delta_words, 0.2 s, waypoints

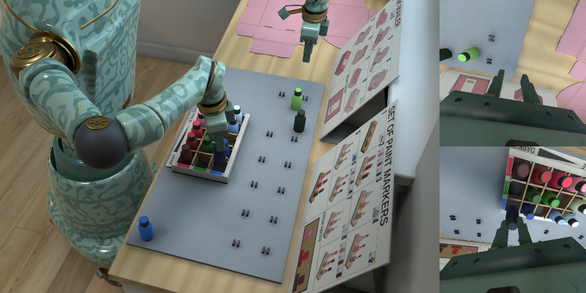R -9 855 802, 12 99 2, -16 0 99, 20. L 253 862 1166, 0 100 -1, 28 1 96, 36. Base. Camera 983, -1 74 68, 100 1 0

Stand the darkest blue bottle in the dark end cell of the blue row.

R left 2 down 30 away 2 cw 1 close 3 L left 1 tipaway 0 B500500500
